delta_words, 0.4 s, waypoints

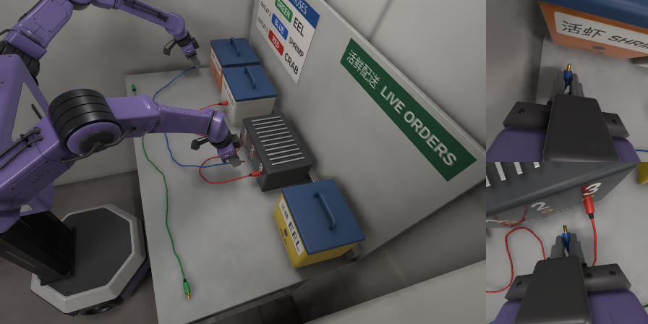R 59 721 546, 41 91 9, 23 -1 -97, 14. L -127 725 1093, 40 91 14, 34 0 -94, 14. Base. Camera 797, 9 80 60, 99 -12 0

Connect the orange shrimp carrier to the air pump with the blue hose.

R right 4 down 4 away 10 ccw 6 close 14 L up 1 away 1 close 14 B501500500
